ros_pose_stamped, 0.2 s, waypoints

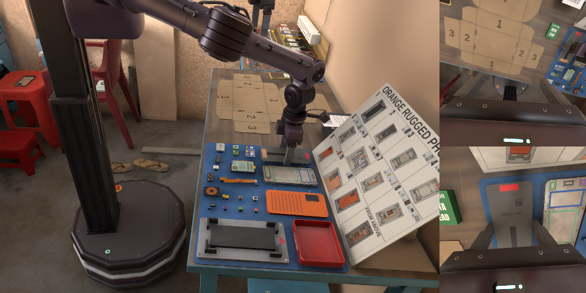R 562 -280 18, 0 1 -100, -18 -98 -1, 76. L 512 17 314, 0 0 -100, 0 -100 0, 110. Base. Camera 199 -1003 607, 16 78 -60, 99 -16 6
right_pose: {position: {x: 0.5619, y: -0.2802, z: 0.0176}, orientation: {x: -0.996, y: 0.092, z: 0.000, w: 0.003}}
right_gripper: {position: 0.0757}
left_pose: {position: {x: 0.5116, y: 0.0166, z: 0.3142}, orientation: {x: -1.000, y: 0.000, z: 0.001, w: 0.001}}
left_gripper: {position: 0.1100}
base: {forward: 0.0000, left: 0.0000, turn_left: 0.000}

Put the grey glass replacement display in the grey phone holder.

right_pose: {position: {x: 0.5550, y: -0.2903, z: 0.0484}, orientation: {x: -0.995, y: 0.099, z: 0.001, w: 0.002}}
right_gripper: {position: 0.0663}
left_pose: {position: {x: 0.5125, y: 0.0170, z: 0.3138}, orientation: {x: -1.000, y: 0.000, z: 0.000, w: 0.000}}
base: {forward: 0.0002, left: -0.0005, turn_left: 0.001}
